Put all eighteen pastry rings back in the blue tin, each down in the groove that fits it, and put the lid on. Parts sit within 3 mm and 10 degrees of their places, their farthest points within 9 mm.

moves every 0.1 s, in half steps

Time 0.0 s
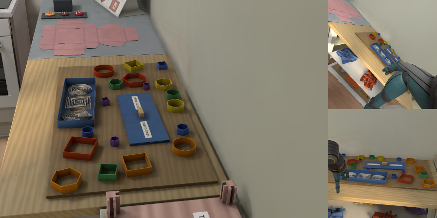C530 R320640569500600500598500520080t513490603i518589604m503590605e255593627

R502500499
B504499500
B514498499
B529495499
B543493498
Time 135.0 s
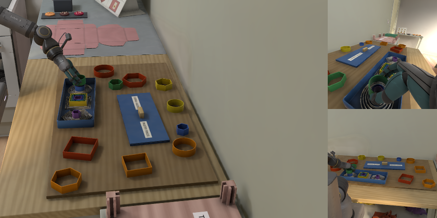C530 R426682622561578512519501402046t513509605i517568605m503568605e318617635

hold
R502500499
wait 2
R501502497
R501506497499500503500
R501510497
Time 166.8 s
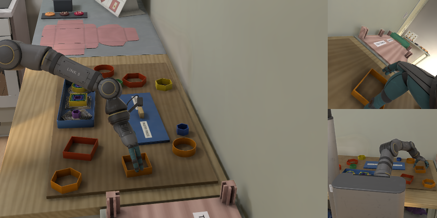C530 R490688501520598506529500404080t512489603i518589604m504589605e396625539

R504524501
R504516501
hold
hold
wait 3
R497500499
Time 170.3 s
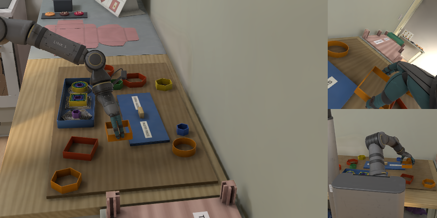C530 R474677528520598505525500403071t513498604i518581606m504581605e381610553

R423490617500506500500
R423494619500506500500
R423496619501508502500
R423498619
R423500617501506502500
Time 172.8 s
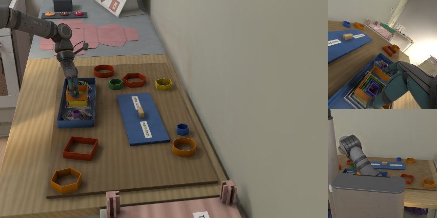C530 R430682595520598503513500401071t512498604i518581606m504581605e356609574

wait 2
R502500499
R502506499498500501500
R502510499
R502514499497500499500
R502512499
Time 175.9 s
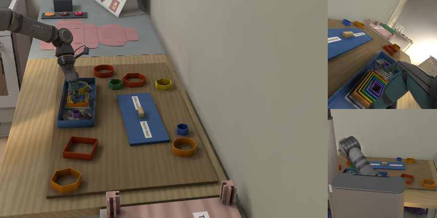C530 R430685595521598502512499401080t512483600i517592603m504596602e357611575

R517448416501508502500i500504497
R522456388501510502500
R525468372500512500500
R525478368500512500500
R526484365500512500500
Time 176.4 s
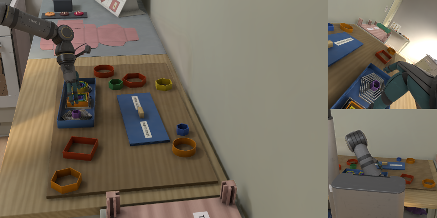C530 R434676574521598501506499400080t513483600i517593603m504596601e356602565

R525490366500512500500
R524492364500514500500
R524498364500514500500
R526502365500512500500
R526508365500512500500
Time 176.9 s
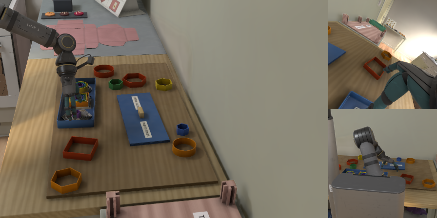C530 R439675546521598499497500400080t513483600i517593603m504596601e358598557

R525512368500512500500
R522516382500512500500
R519522398500510500500
R512524428
R509524454
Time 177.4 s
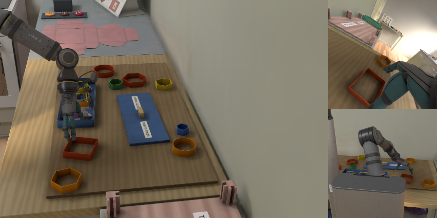C530 R444679523520598498489500401080t513483600i517593603m504596601e364599553

R505516477
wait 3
R500500500
hold
hold
R501500502
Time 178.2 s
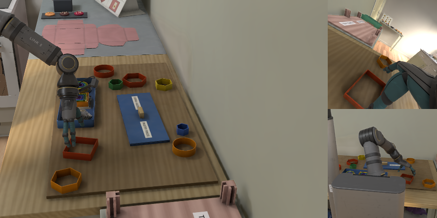C530 R444681520520598498489500401080t513483600i517593603m504596601e365600554

hold
hold
R502508499500502500500
R504518499
R506530500
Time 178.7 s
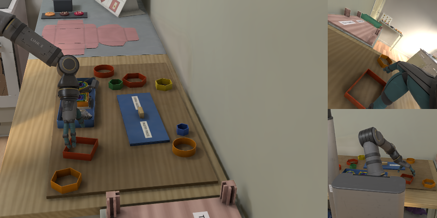C530 R444683520520598498488500401080t513483600i517593603m504596601e366601554

R508538499
R508540499
R508536497
R506530498
R506524498
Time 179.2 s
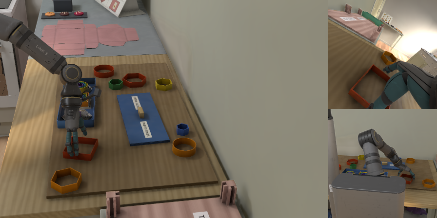C530 R446690520520598497488500401080t513483600i517593603m504596601e370604557

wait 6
R501500497
hold
hold
Rt500505503i500492503m500496503
hold
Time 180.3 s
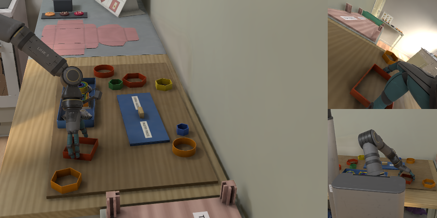C530 R446692520520598497488500401080t512484601i517589604m504595603e371605557

Rt500506503m500495503
Rt500503501i500499500m500494502
Ri500501500m500494501
Rm500495501
Rm500494500
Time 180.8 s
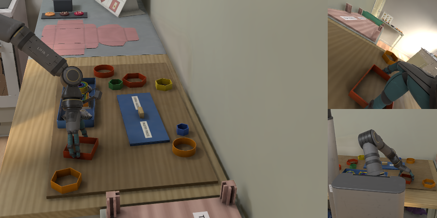C530 R446691520520598497488500401080t512486602i517587605m504586605e371605557

Rm500495500
Rm500495500
Rt500505502i500498501m500500501
Rt500510503i500495502m500499501
Rt500514504i500493502m500497500
R499494498i500493502
R499482498m500496500
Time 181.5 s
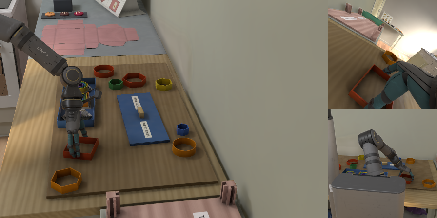C530 R446691520520598498488500401080t512488603i518586605m504585605e371605557

R500466500
R499450504
R497442522500498500500
R489444553500494500500
R482452587500492500500
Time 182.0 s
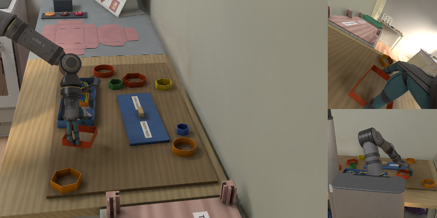C530 R445681525521598498490500401080t512488603i518586605m504585605e366601555

R476462612500490500500
R473472628500488500500
R471482633500488500500
R470488638501486502500
R470492638501488502500
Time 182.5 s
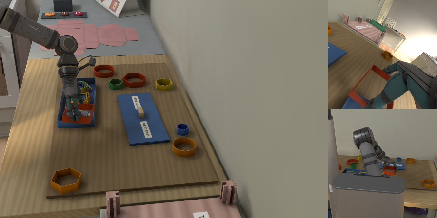C530 R439676552521598499498500400080t512488603i518586605m504585605e359599558

R472496637501486502500
R472502635500488500500
R472506635500486500500
R470510636502488499500
R473516628502488499500
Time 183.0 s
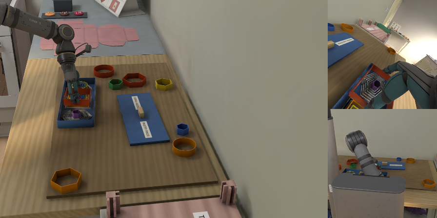C530 R433677580521598501507500400080t512488603i518586605m504585605e356603567

R475522615503490501500
R481526590501492502500
R487526560501494502500
R494520532
R498512513
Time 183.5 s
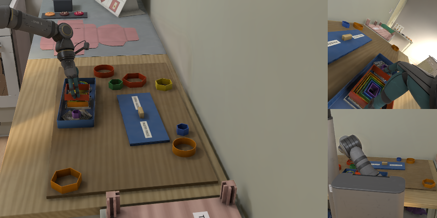C530 R430682596520598502512500401080t512488603i518586605m504585605e357610574

hold
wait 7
R501500497
R502502495501500497500
R502504495501500496500t500511503m500495501
R502506495
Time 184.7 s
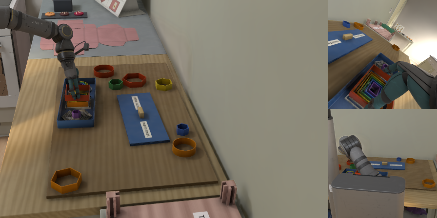C530 R430683596521598503512500401080t512488603i518586605m504585605e357610575

R501506496501500496500
R501506496501500496500
R501508496501500496500
R501510496
R501512496
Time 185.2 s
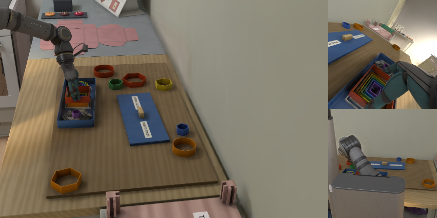C530 R430684595524597503512500401080t512488603i518586605m504585606e356610575

R501512497
R501512497
R501512497
R499512498
R499512498
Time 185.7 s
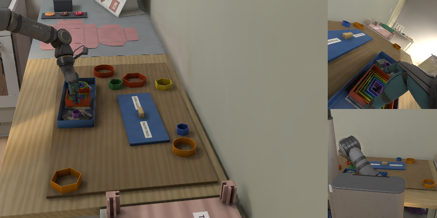C530 R430687595524597503512500401080t512488603i518586605m504585606e356611576

R499514498
R501514497
R501512497
R502510499
R502508499
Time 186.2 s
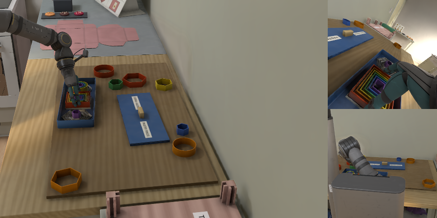C530 R430690595524597503512500401080t512488603i518586605m504585606e357612577

hold
R501502497
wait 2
Rt500508502i499495501m501497500
R501498497t500503501i500498500m500499500
Rt500499500i500501500m500501500
R501496497i500502499m500502500
Rt500499499i500503499m500503500
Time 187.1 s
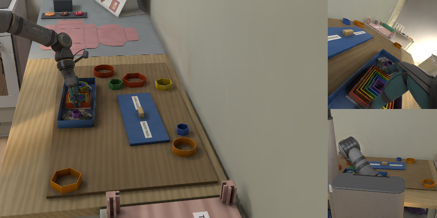C530 R430690595524597503512500401080t512485601i517586605m504586606e357612577

R502494499t500498499i500504499m500503500
R502490499t500495497i500510495m500508497
R500482500m500508496
R499470498t500498499i500506497
R499458498t500501500
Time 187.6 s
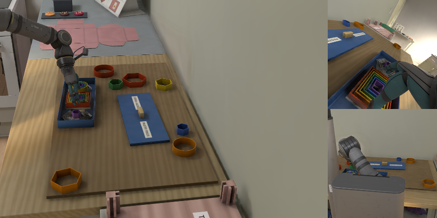C530 R430687595524597503512500401080t512480599i518595601m504595602e356611576

R501458497
R501464497m500501500
R501478497t500501500
hold
hold
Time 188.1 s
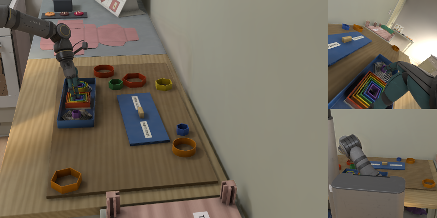C530 R430681595524597503512500401080t512483600i518595601m504596602e356609574

hold
Rt501500500
Rt514509503i501504497m500502500
Rt541534500i502513492m500511498
Rt552562486i504518488m500520493
Rt536581469i504518486m500525489
Rt502577461m500520488
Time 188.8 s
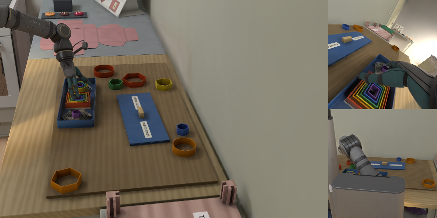C530 R430681595524597503512500401066t566534591i521612590m504615597e356609574

Rt483552471m500512491
Rt480526486i501505495m500506494
Rm500504496
Ri499494506m500492507
Ri497491509m500487510
